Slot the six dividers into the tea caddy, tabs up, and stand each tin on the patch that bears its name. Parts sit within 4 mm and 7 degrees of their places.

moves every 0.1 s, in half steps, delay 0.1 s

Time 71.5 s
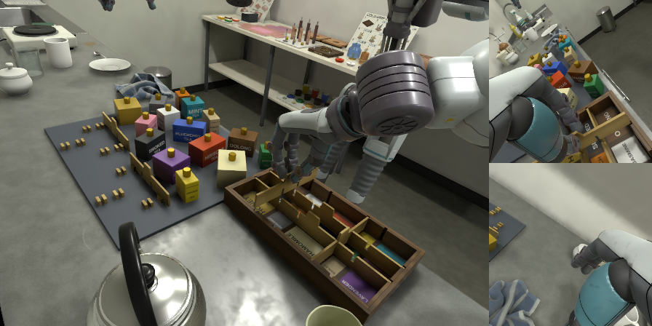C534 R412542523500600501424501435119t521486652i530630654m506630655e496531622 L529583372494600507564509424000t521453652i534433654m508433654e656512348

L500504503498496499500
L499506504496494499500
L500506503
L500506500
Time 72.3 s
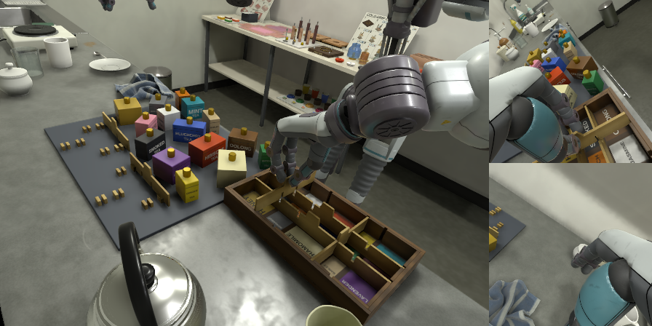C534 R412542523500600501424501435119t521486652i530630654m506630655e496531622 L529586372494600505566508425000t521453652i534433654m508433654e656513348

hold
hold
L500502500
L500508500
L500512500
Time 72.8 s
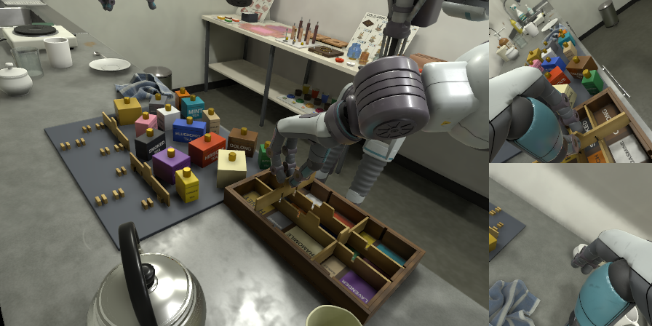C534 R412542523500600501424501435119t521486652i530630654m506630655e496531622 L529586372494600505566508425000t521453652i534433654m508433654e656513348

L500512500
L500510500
L500510500
L500512500
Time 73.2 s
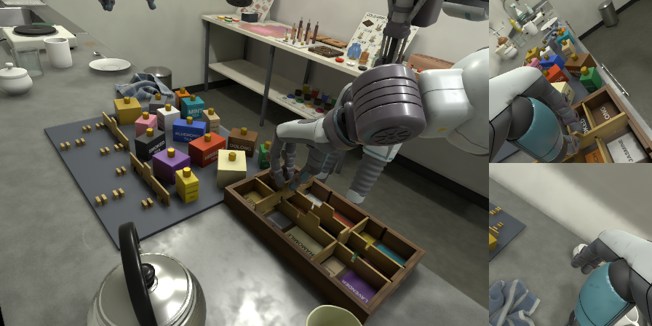C534 R412542523500600501424501435119t521486652i530630654m506630655e496531622 L529589372494600505566508425000t521453652i534433654m508433654e656514348

L500512500
L500510500e496498499
L500510500
L500510500
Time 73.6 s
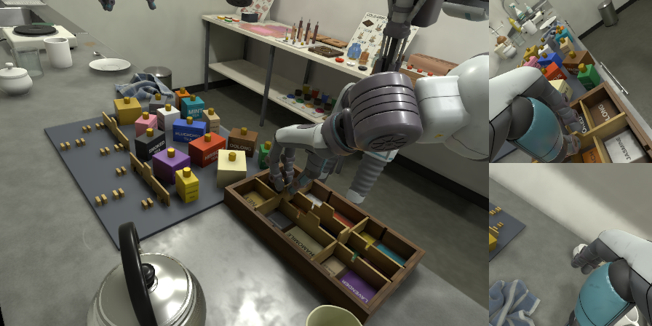C534 R412542523500600501424501435119t521486652i530630654m506630655e496531622 L529591372494600505566507425000t521453652i534433654m508433654e655515348

L500514500
L500510500
hold
hold
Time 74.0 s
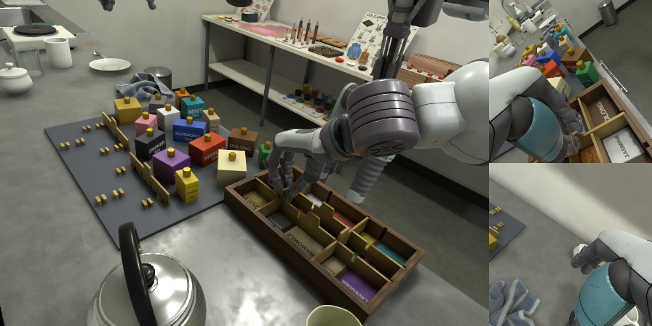C534 R412542523500600501424501435119t521486652i530630654m506630655e496531622 L529593372494600505566508425000t521453652i534434654m508433654e655515348

hold
Lt500495498i499503499m500502499
Lt500499500i500501500m500501500
L500500500500498500500t500501500i500499500m500499500
hold
Lt500501500i500499500m500499500
Li500498500m500499500
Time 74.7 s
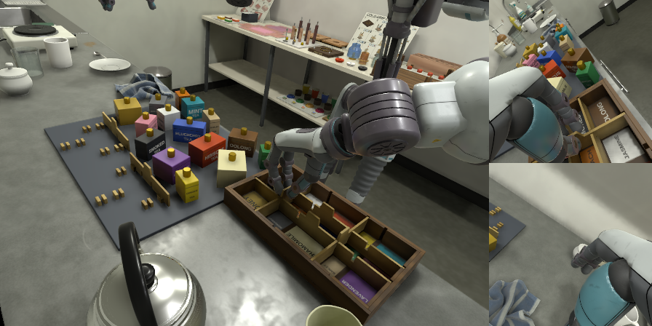C534 R412542523500600501424501435119t521486652i530630654m506630655e496531622 L529593372494600505567507426003t521455653i534432655m509431654e655515348

L500496500t500504500i500496500m500496500
L500490500
L498474499i500496500m500496500
L497458500i500496500m500497500
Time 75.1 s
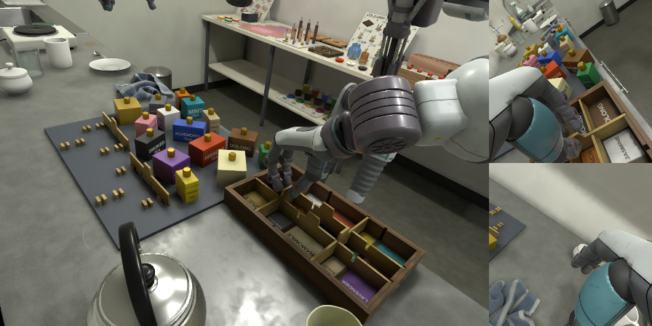C534 R412542523500600501424501435119t521486652i530630654m506630655e496531622 L529592372494600505567507426010t521458653i534429655m509428654e656515348

L485442507500494500500
L474438516501484498500e492470494
L452450529501476498500e475472494
L431468537500472500500e456480495
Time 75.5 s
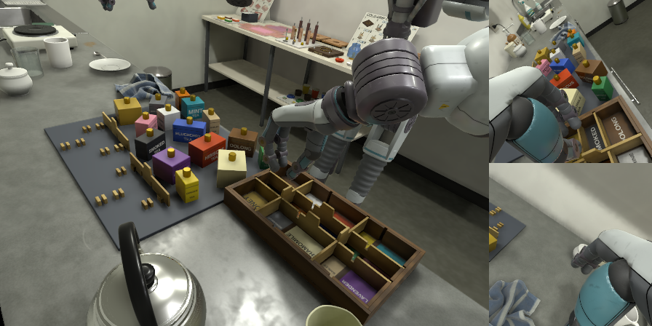C534 R412542523500600501424501435119t521486652i530630654m506630655e496531622 L525580374494600504572507431013t521459653i534425654m509426654e655511347

L415486549500468500500e437490498
L402494553502464501500e426490500
L399500557500462503500
L402500557500460503500
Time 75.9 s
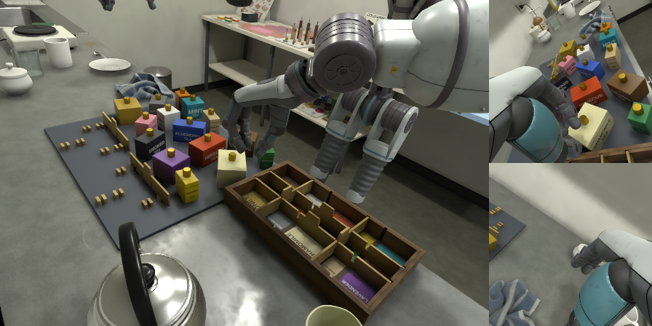C534 R412542523500600501424501436119t521486652i530630654m506630655e496531622 L506577384494600504587507451013t521459653i534425654m509425654e643507347

L404498557499460502500
L406498555499460502500
L407500553499460502500
L408502552499460504500e407516529
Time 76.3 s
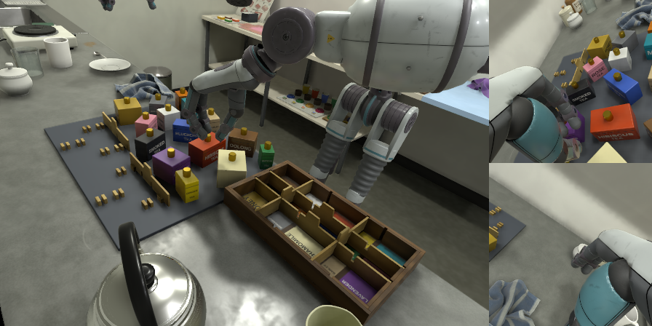C534 R412542523500600501424501436119t521486652i530630654m506630655e496531622 L486577395493600502597507477013t521459653i534425654m509425654e624507349

L406502550499458504500
L408500552499458502500
L407502553499460502500
L404500554498460503500e392522557
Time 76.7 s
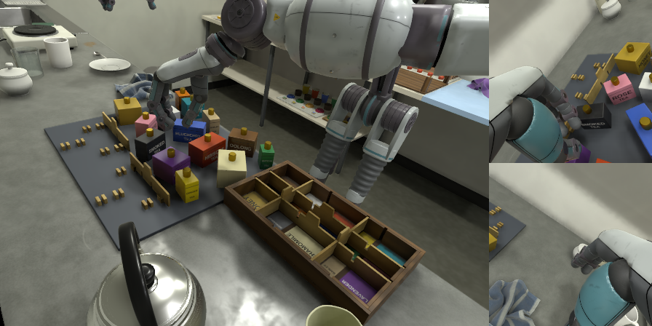C534 R412542523500600501424501435119t521486652i530630654m506630655e496531622 L467577405493600500600507507013t521459653i534425654m509425654e603511356

L404502554499460502500e389516568
L403502555497460500500e386514578
L400500559497460500500e385512590
L400504559497460500500e388512599
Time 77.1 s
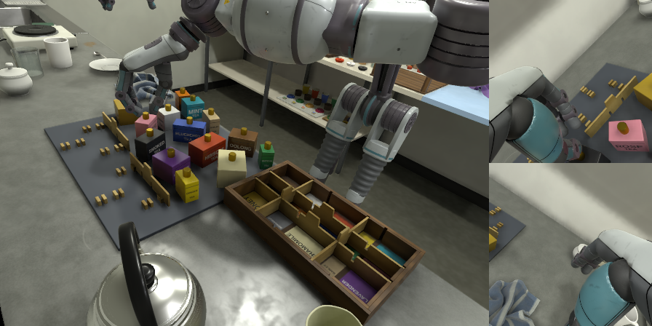C534 R412542523500600501424501436119t521486652i530630654m506630655e496531622 L446576416493600497594508534013t521459653i534425654m509425654e580514369

L404512554497462500500e397512603
L415522549498468503500e410514603
L440534535498476503500
L463536520498484503500
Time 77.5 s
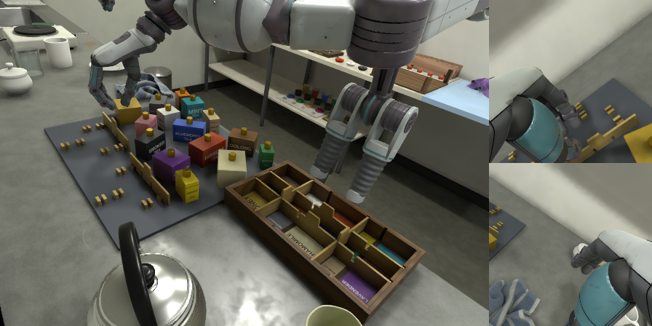C534 R412542523500600501424501436119t521486652i530630654m506630655e496531622 L427580426493600496582508556013t521459653i534425654m509425654e558517390

L485538507497490500500
L495534504500492500500
L497518500
L499508502
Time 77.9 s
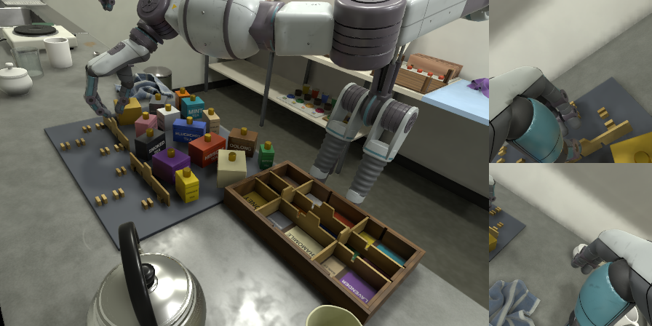C534 R412542523500600501424501435119t521486652i530630654m506630655e496531622 L424586428494600495578508563013t521459653i534425654m509425654e553521398

hold
hold
L502506497497500500500
L504512495
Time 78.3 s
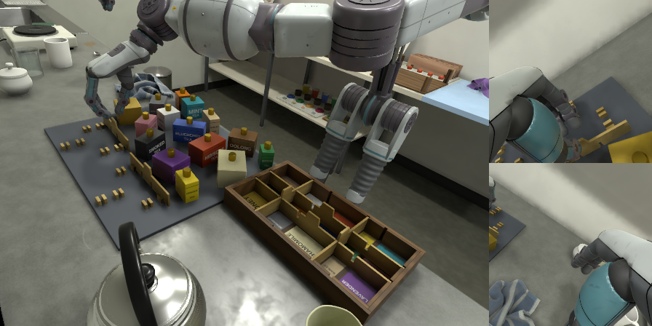C534 R412542523500600501424501435119t521486652i530630654m506630655e496531622 L424587428493600494578509562013t521459653i534425654m509425654e553522399

L504520498
L501524498
L500524500e499506502
L500518500
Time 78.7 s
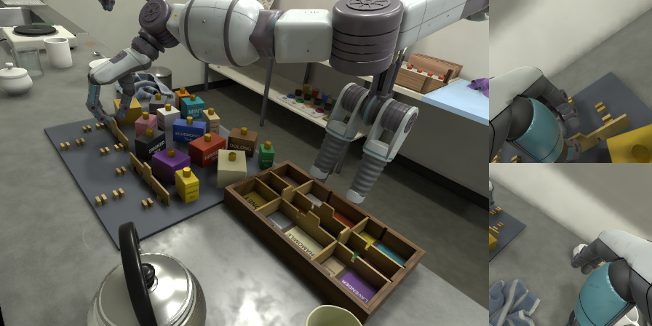C534 R412542523500600501424501435119t521486652i530630654m506630655e496531622 L424591427493600494578509562013t521459653i534425654m509425654e553524399

L500508500
hold
hold
hold
Li500501500m500501500
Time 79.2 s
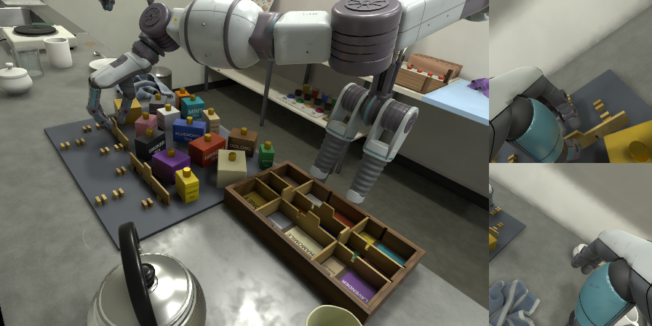C534 R412542523500600501424501435119t521486652i530630654m506630655e496531622 L424593427493600493578509562013t521459653i534425654m509425654e553524399

Lt501496500i500505500m500504500
hold
Lt500497501i500505500m500504501
Lt500497501i500505500m500504501
Lt500497500i500505500m500504500
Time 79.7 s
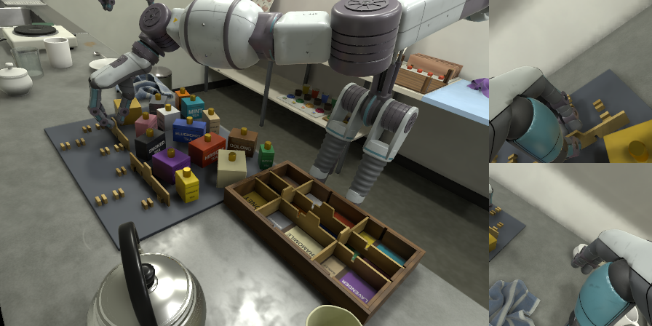C534 R412542523500600501424501435119t521486652i530630654m506630655e496531622 L424593427493600493578509562006t521456653i534430655m509429654e553524399

Lt500495500i500505500m500505500
Lt500498499i499501499m500501499
L500498500t501494498i499502499m500502498
L500492500t501490496i499503498m500503497
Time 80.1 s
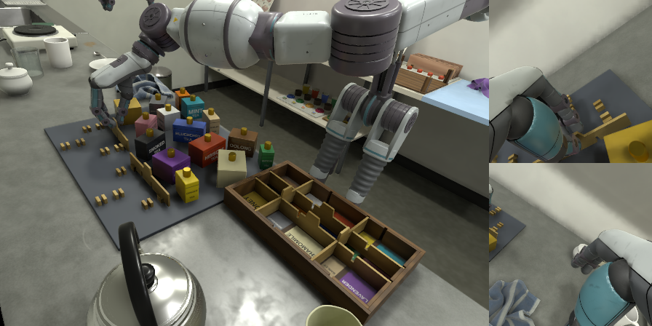C534 R412542523500600501424501435119t521486652i530630654m506630655e496531622 L424593427493600493578509562001t521455654i534434655m509433655e553524399

L500470500t501490497m500504498
L501450498i499505498
L501434498
L506430499e501460486
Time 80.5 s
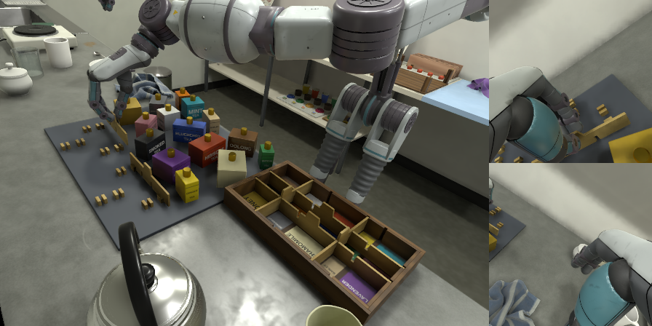C534 R412542523500600501424501435119t521486652i530630654m506630655e496531622 L424587427493600493577510562000t521453653i534433654m509432654e553522398

L513438492
L527452483500502500500
L555474466501512498500
L575478451501524498500e576488407
